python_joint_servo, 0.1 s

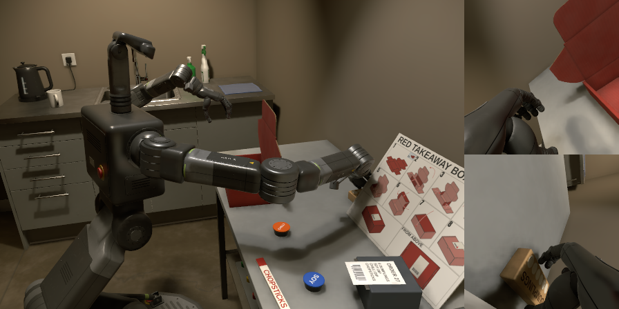R joints 85 54 -83 56 113 -44 -94, 682 -440 890, 56 -28 -78, 36 93 -7, 70, tips 15 4 124, 24 89 126, 6 89 125, -10 40 66, -21 39 60. L joints 91 51 -61 125 69 -80 46, 457 128 1054, 15 -8 -99, -88 44 -17, 61, tips 15 -9 124, 21 -85 126, 4 -85 125, -13 -85 121, -27 -88 109. Torso joints 241. Base. Camera -326 -1113 1530, 51 76 -40, 82 -57 -3
right.servo_j([1.488, 0.937, -1.450, 0.971, 1.972, -0.766, -1.638])
right.gripper.move(0.070)
right.move_thumb(0.015, 0.004, 0.124)
right.move_index(0.024, 0.089, 0.126)
right.move_middle(0.006, 0.089, 0.125)
right.move_ring(-0.010, 0.040, 0.066)
right.move_little(-0.021, 0.039, 0.060)
left.servo_j([1.582, 0.896, -1.062, 2.188, 1.204, -1.393, 0.799])
left.gripper.move(0.061)
left.move_thumb(0.015, -0.009, 0.124)
left.move_index(0.021, -0.085, 0.126)
left.move_middle(0.004, -0.085, 0.125)
left.move_ring(-0.013, -0.085, 0.121)
left.move_little(-0.027, -0.088, 0.109)
torso.move(0.241)
base.move(0.000, 0.000, 0.000)

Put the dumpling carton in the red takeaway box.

right.servo_j([1.462, 0.930, -1.443, 0.961, 1.981, -0.748, -1.658])
right.move_thumb(0.015, 0.005, 0.124)
right.move_ring(-0.010, 0.040, 0.065)
right.move_little(-0.021, 0.039, 0.059)
left.servo_j([1.583, 0.897, -1.061, 2.188, 1.206, -1.394, 0.799])
left.gripper.move(0.062)
left.move_ring(-0.013, -0.084, 0.121)
